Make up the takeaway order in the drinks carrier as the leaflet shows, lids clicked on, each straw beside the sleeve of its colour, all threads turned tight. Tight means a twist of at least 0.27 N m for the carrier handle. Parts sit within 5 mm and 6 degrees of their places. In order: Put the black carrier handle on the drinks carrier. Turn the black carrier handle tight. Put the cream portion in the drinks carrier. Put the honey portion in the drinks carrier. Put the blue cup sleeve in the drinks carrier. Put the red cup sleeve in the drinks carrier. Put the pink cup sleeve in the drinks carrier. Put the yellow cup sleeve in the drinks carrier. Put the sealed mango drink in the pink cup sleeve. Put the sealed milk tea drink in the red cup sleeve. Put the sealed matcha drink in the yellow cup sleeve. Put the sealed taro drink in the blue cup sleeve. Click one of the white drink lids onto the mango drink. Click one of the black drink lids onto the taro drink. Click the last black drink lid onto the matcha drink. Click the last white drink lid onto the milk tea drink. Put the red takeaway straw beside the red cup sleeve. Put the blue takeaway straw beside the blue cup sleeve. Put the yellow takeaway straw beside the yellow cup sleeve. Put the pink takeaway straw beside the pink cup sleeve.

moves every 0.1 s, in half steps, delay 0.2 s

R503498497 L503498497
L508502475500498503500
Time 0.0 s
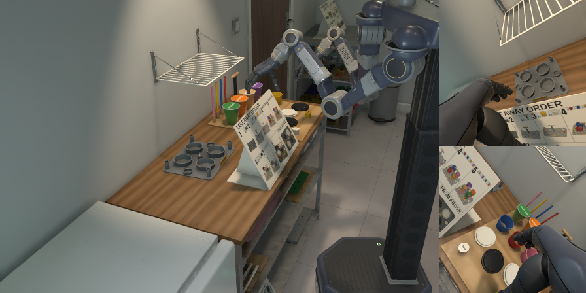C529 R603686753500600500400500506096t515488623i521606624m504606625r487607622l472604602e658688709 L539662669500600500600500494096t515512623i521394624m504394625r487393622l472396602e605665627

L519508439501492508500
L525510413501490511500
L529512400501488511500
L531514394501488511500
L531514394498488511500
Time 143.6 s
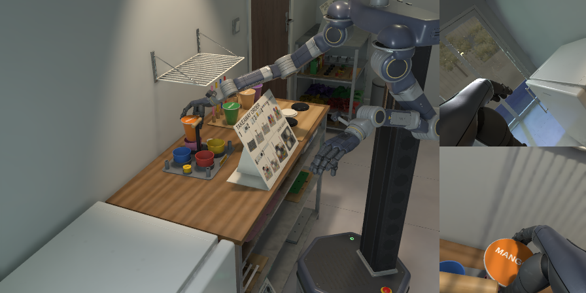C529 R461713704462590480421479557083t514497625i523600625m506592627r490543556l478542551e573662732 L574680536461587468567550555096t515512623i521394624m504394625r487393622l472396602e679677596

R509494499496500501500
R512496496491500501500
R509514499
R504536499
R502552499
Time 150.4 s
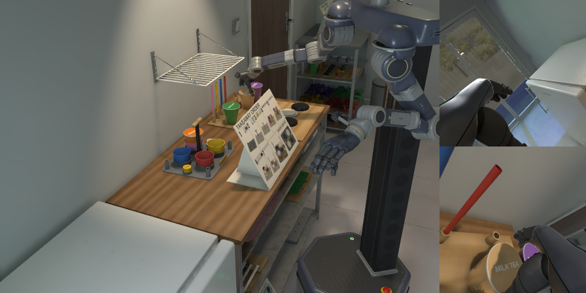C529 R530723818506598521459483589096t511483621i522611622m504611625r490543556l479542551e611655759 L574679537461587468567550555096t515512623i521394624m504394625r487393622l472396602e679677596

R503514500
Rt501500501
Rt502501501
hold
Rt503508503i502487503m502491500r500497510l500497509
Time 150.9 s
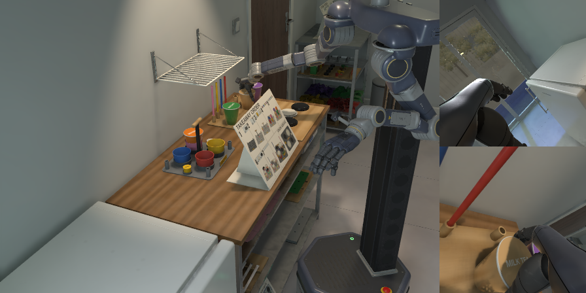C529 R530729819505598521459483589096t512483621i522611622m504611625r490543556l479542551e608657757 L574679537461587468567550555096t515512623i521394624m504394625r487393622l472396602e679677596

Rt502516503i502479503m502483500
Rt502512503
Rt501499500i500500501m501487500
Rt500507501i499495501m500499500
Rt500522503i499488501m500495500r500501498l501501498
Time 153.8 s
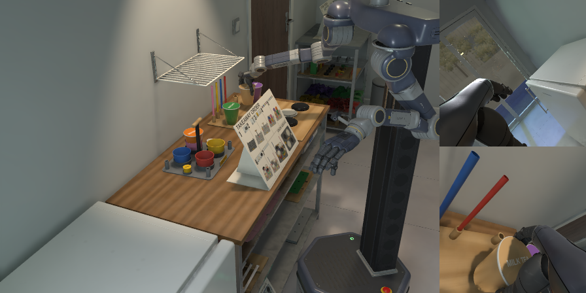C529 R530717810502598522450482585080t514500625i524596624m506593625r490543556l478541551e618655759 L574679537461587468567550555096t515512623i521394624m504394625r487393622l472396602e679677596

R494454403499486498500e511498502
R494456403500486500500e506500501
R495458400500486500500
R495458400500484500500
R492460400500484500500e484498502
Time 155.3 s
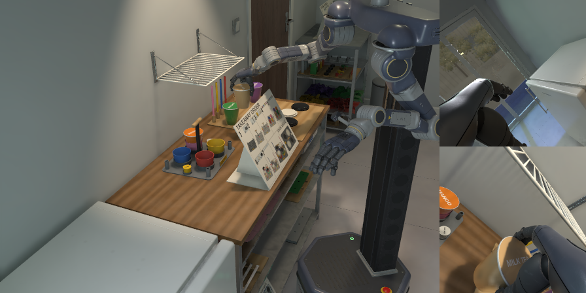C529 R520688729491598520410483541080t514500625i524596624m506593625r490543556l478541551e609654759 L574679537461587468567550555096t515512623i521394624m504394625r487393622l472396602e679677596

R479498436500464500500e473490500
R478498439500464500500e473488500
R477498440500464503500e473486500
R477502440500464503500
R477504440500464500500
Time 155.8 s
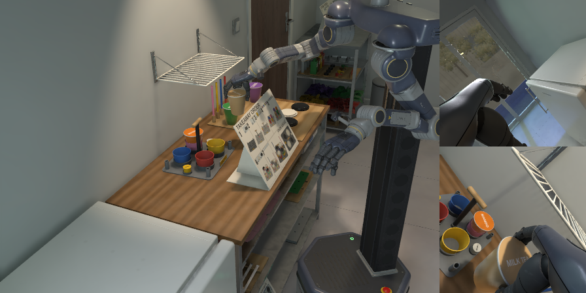C529 R513688711485598515402483508080t514500625i524596624m506593626r490543556l478541551e600651759 L574679537461587468567550555096t515512623i521394624m504394625r487393622l472396602e679677596

R477504440500464500500
R477504440498464501500
R474506440498464501500e460478492
R471508439500464500500e453474490
R470510438500464500500e449474485
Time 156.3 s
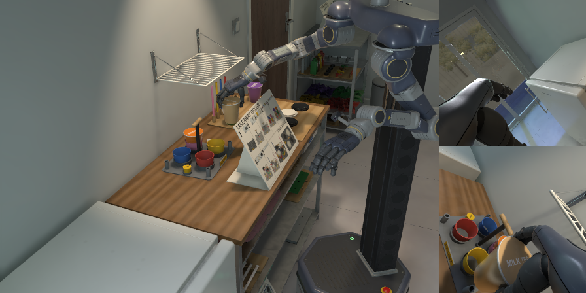C529 R505690694480598509405483473080t514500625i524596624m506593626r490543556l478541551e591648757 L574680537461587468567550555096t515512623i521394624m504394625r487393622l472396602e679677596

R466514436498464501500e445474478
R460518435498464501500e440472472
R450524438500468500500e432474458
R438532441500472500500e429478446
R430544452498478501500e435492438
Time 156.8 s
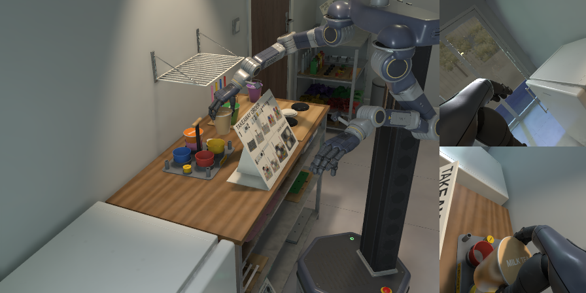C529 R495695676478598502420483442080t514500625i524596624m506593626r490543556l478541551e576640752 L574680536461587468567550555096t515512623i521394624m504394625r487393622l472396602e679677596

R429552467500486503500e449508436
R449554485500488503500
R472548496498486501500
R490528503498490501500t501527501i498478502
hold
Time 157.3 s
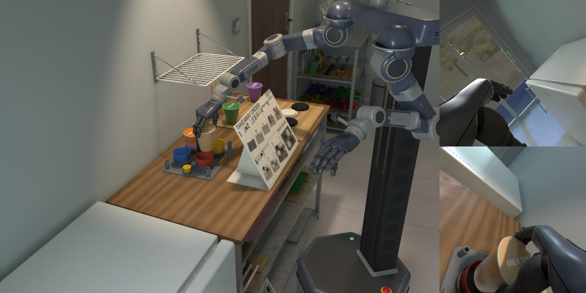C529 R477708664478598497433483427079t514500625i524596624m506593626r490543556l478541551e560640736 L574680536461587468567550555096t515512623i521394624m504394625r487393622l472396602e679677596

hold
hold
R502524496
R504552495
R505564496
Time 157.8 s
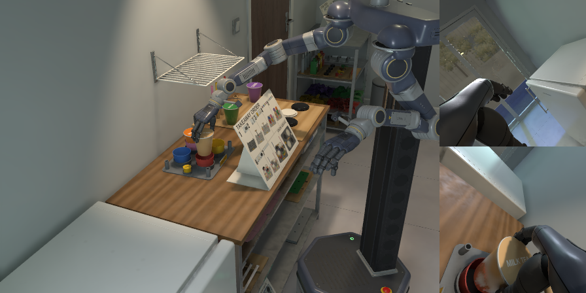C529 R476712664478597496437482425080t514500625i524596625m506593626r490543556l478541551e561644733 L574679536461587468567550555096t515512623i521394624m504394625r487393622l472396602e679677596

R502560499e505536469
R502544499
R503526500
R503510500
hold
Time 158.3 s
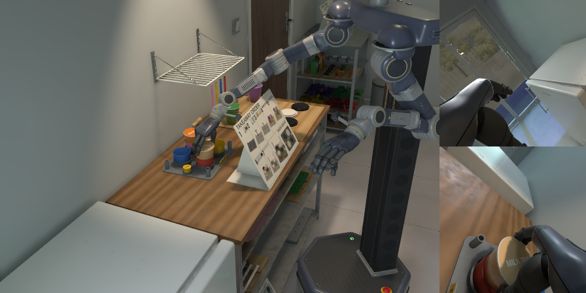C529 R476728664478598496437483425080t514500625i524596625m506593626r490543556l478541551e562654726 L574680536461587468567550555096t515512623i521394624m504394625r487393622l472396602e679676596

hold
hold
R503476500
R503456500
R503444500
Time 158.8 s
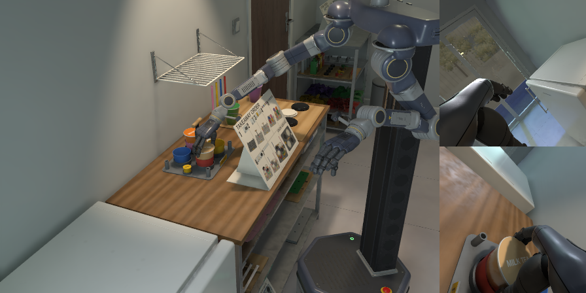C529 R476729664478597496437482425080t514500625i524596625m506593626r490543556l478541551e563655725 L574680536461587468567550555096t515512623i521394624m504394625r487393622l472396602e679676596

R504444499e488460521
R503446500e490460520
R503450500
R503468500
hold
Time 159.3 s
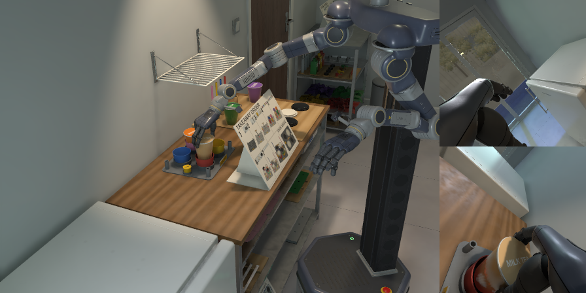C529 R476717664478597496437482425080t514500625i524596625m506593626r490543556l478541551e561646731 L574680536461587468567550555096t515512623i521394624m504394625r487393622l472396602e679676596

R503496498
hold
hold
R501498502499500498500
R502504503496500498500
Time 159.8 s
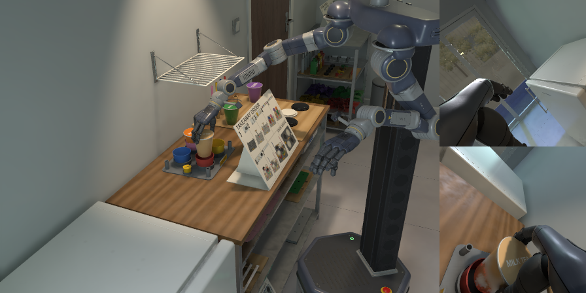C529 R476713664478597496437482425080t514500625i524596625m506593626r490543556l478541551e560644733 L574680536461587468567550555096t515512623i521394624m504394625r487393622l472396602e679676596

R502520503496500498500t502527501i497476501
R501536502
R502552499
R502558499
R502546499e504528475
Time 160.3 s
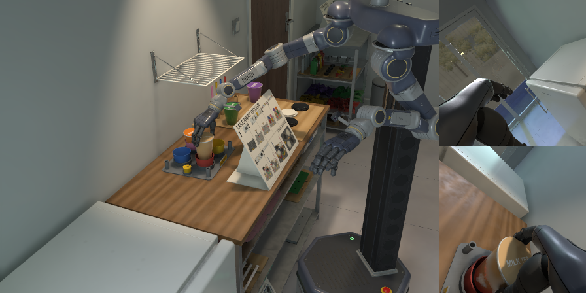C529 R476718664480598494436482425080t514500625i524596625m506593626r490543556l478541551e562649730 L574680536461587468567550555096t515512623i521394624m504394625r487393622l472396602e679676596

R503526500e501516484
R503510500e501508492
Re499502496
hold
hold
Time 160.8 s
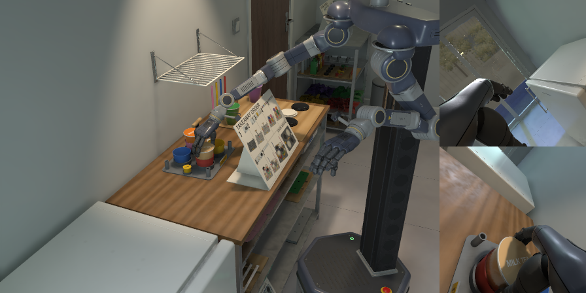C529 R475729664480598494436482425080t515500625i524596625m506592626r490543556l478541551e563656725 L574680536461587468567550555096t515512623i521394624m504394625r487393622l472396602e679677596

R503476500
R503456500
R501444502
R503444500t500527501e491464521
R504446499e490462520
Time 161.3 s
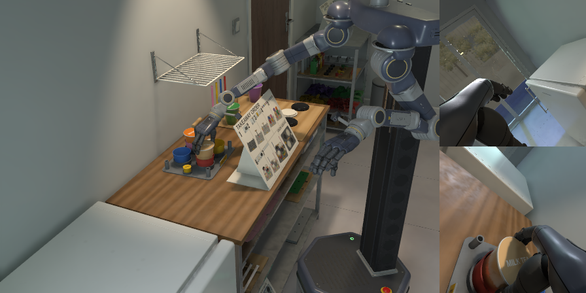C529 R475725664480598494436482425080t515500625i524596625m506592626r490543556l478541551e563654727 L574680536462587468567550555096t515512623i521394624m504394625r487393622l472396602e679677596

R503450498e492466516
R503468500e497482510
R503488500e498494501
Re499500498
hold
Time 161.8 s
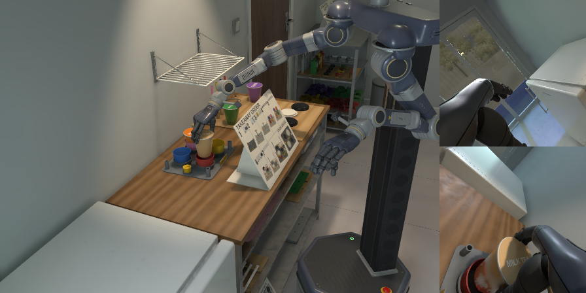C529 R476713664480598494436482425080t514500625i524596625m506593626r490543556l478541551e561645733 L574680536461587468567550555096t515512623i521394624m504394625r487393622l472396602e679676596

R502498499
R502516499
R502540499
R502556499
R502558499
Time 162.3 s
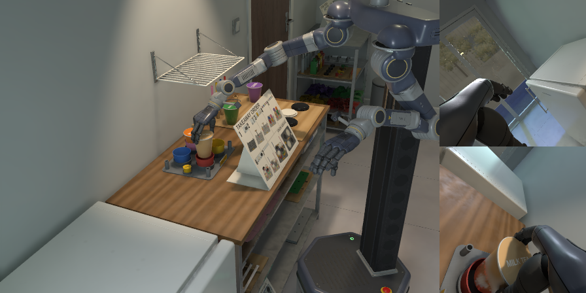C529 R475715664480598494436482425080t514500625i524596625m506593626r490543556l478541551e561647732 L574680536461587468567550555096t515512623i521394624m504394625r487393622l472396602e679676596

R503546500e504528475
R503526500e502516482
R503510500e500508490
Re499502496
hold
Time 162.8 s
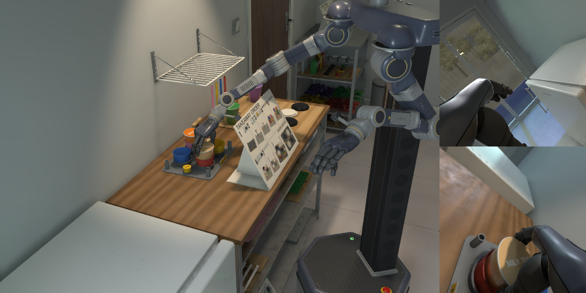C529 R475729664480598494436482425080t514500625i524596625m506593626r490543556l478541551e563656725 L574680536461587468567550555096t515512623i521394624m504394625r487393622l472396602e679676596

hold
R502476499
R502454499
R503444500
R504446502e490464524
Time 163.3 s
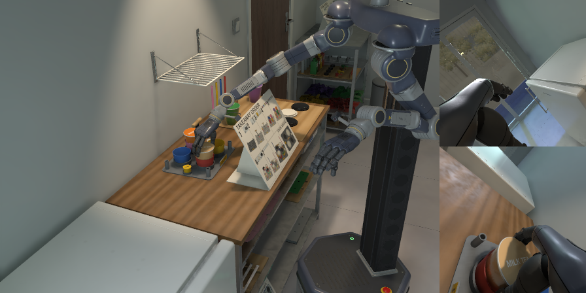C529 R475728664480598494436482425080t514500625i524596625m506593626r490543556l478541551e563655725 L574680536461587468567550555096t515512623i521394624m504394625r487393622l472396602e679676596

R504446499e488462521
R504450499e493468517
R502468499e496480508
hold
hold
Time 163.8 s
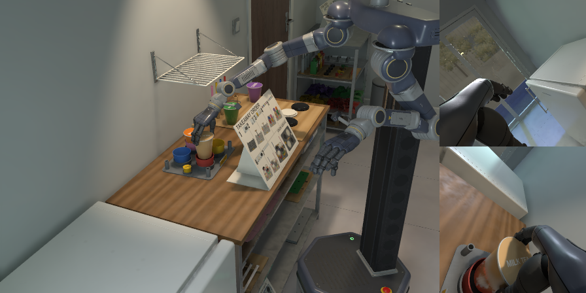C529 R476714664480598494436482425080t514500625i524596625m506593626r490543556l478541551e561646732 L574679536461587468567550555096t515512623i521394624m504394625r487393622l472396602e679677596

R503496500
hold
hold
R503494500
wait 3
R504518499
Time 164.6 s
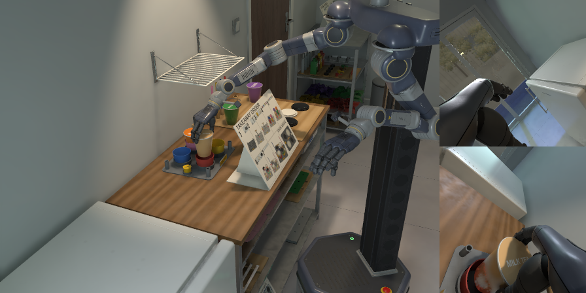C529 R475713664480598494436482425080t514500625i524596625m506593626r490543556l478541551e560645732 L574680536461587468567550555096t515512623i521394624m504394625r487393622l472396602e679676596

R506542501
R504558499
R502558499
R503546498t501526501i498476501
R503528500
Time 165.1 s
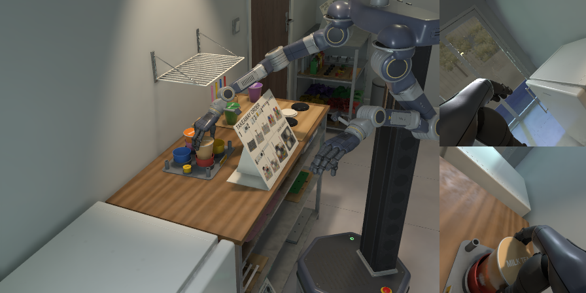C529 R476723664480598494436482425080t514500625i524596625m506593626r490543556l478541551e562651729 L574680536461587468567550555096t515512623i521394624m504394625r487393622l472396602e679676596

R503510500
hold
hold
R503496500
Rt498501501i500497502m500508500
Rt496489498i500504500m501513499
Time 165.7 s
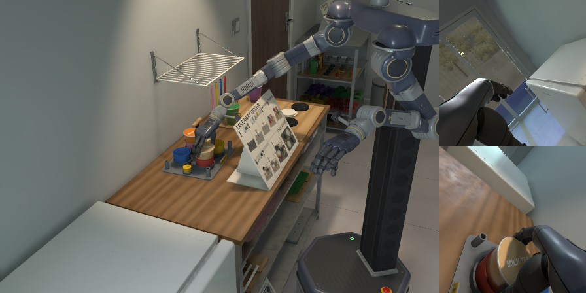C529 R476729664480598494436482425080t514500625i524596625m506593626r490543556l478541551e563656725 L574680536461587468567550555096t515512623i521394624m504394625r487393622l472396602e679676596

Ri500504500m501513499
Rt497490496i500505499m501513498
Rt497491495m500508499
R502502499t498493496i500504499m500505500
Rt501499500i499502500m499501501
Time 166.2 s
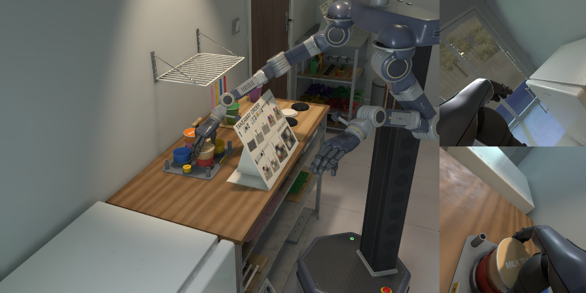C529 R476729664479598494436482425096t509486622i524603624m507609624r490543556l478541551e563656725 L574680536461587468567550555096t515512623i521394624m504394625r487393622l472396602e679676596

R503500500t502504503i498501500m498500501
Rt502504502i498502499
Rt501501501i498504499
Rt501500500i499503499
Rt502500500i499500500
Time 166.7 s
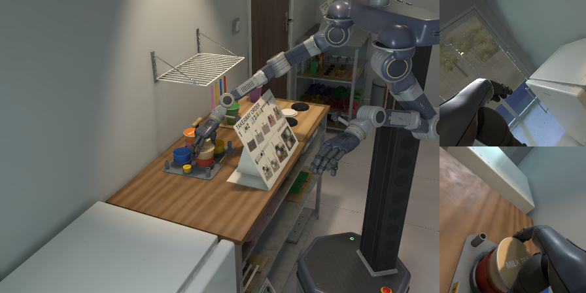C529 R475729664480598494436482425096t510484621i522607623m505612625r490543556l478541551e563656725 L574680536461587468567550555096t515512623i521394624m504394625r487393622l472396602e679677596

Rt502500500i500501500
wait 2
R504482499t501500501e494482512
R507464500
R508450504t501500500
R513442508
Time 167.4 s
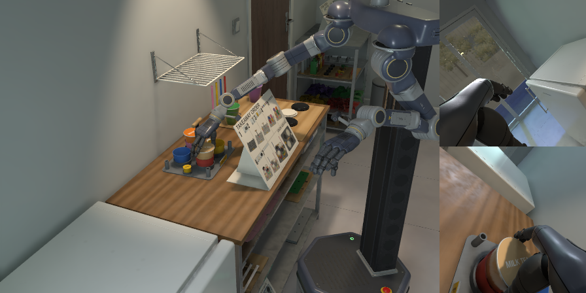C529 R476728664480598494436482425096t512483621i522610622m505612625r490543556l478541551e563655726 L574680536461587468567550555096t515512623i521394624m504394625r487393622l472396602e679677596

R526436528499506498500m499500499
R541434550499510496500e522444571
R549444568498510494500e537450575
R553458580498510494500e552466571
R552470586499510496500e562478566
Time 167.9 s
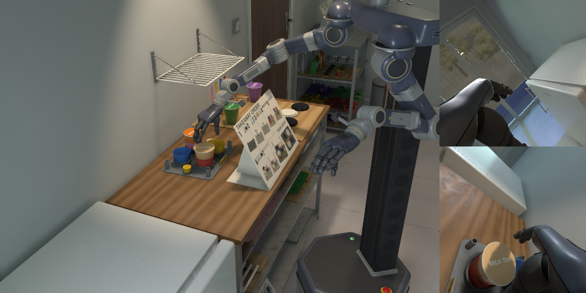C529 R481712670480598494433482428096t513483621i522610622m504611625r490543556l478541551e565643740 L574680536461587468567550555096t515512623i521394624m504394625r487393622l472396602e679676596

R550476590499508496500e567484558
R547484592500508497500e572490552
R544490594502508499500e573498543
R541496594500508500500e575504535
R539502595501508502500
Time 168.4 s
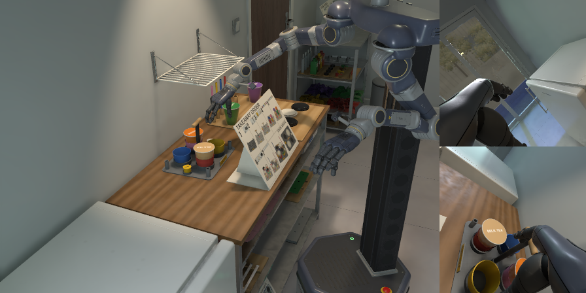C529 R495704694483598495426484434096t513483621i522610622m504612624r490543556l478541551e583636758 L574680537461587468567550555096t515512623i521394624m504394625r487393622l472396602e679677596

R539510595501506502500
R539514595500506503500
R539516595500506503500e571528503
R536516595500506503500e563524499
R530516597501504502500e550526494
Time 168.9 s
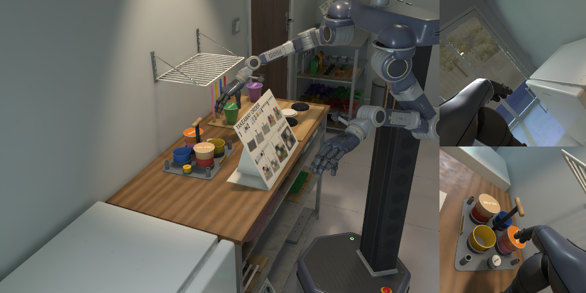C529 R505706721481598497422483440096t513483621i522610622m504612624r490543556l478541551e605641765 L574679537461587468567550555096t515512623i521394624m504394625r487393622l472396602e679677596

R526514597501504502500e539524492
R518510600502504503500e523516494
R509506602504502502500e502510496
R497506601506502501500e480504497
R488514593504502499500e462502495
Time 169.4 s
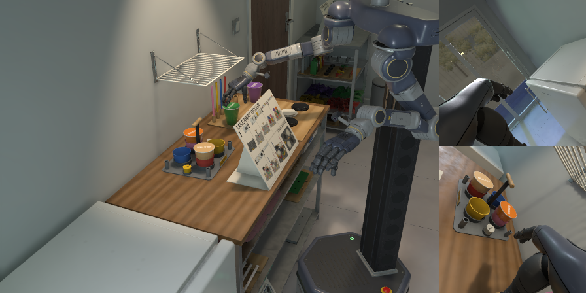C529 R513710749478597498420480443096t513483621i522610622m504612624r490543556l478541551e618648763 L574680537461587468567550555096t515512623i521394624m504394625r487393622l472396602e679677596

R485530568504502499500e457508492
R485540541504502499500
R492526516
R500506503
hold
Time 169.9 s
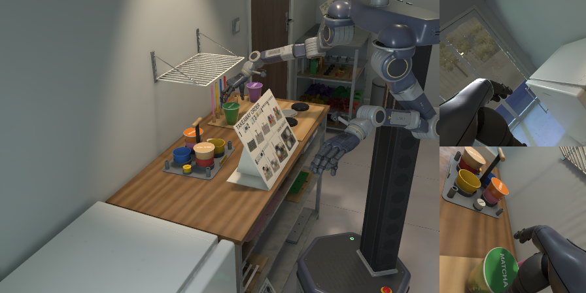C529 R510717771478598501419482444096t513483621i522610622m504612624r490543556l478541551e609650761 L574679537461587468567550555096t515512623i521394624m504394625r487393622l472396602e679677596

hold
R497524500
R492550499
R490550497501500502500
R494532499
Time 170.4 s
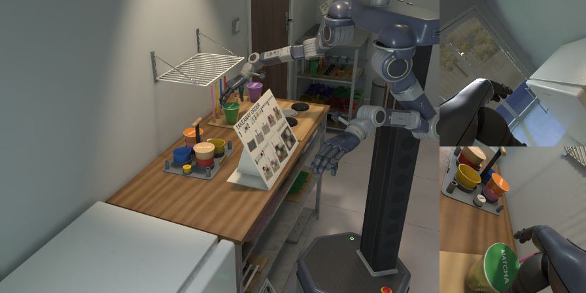C529 R509720772478598502419483444096t513483621i522610622m504612624r490543556l478541551e607652760 L575679537461587468567550555096t515512623i521394624m504394625r487393622l472396602e679677596

R499514498
R503502498
Rt501500500
hold
hold
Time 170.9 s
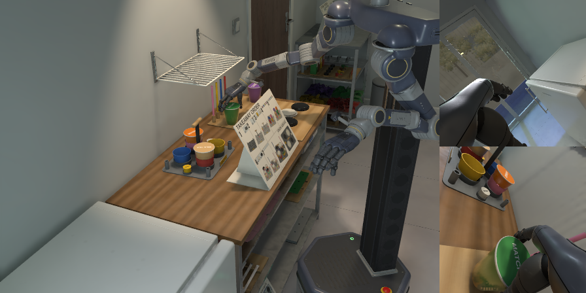C529 R507728772477597502419483444096t513483621i522610622m504612624r490543556l478541551e602656756 L574679537461587468567550555096t515512623i521394624m504394625r487393622l472396602e679677596

hold
R500498497
Rt501500500
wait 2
Rt501507503i502487503m503486501r500498510l501498509
Ri502484503m503483501
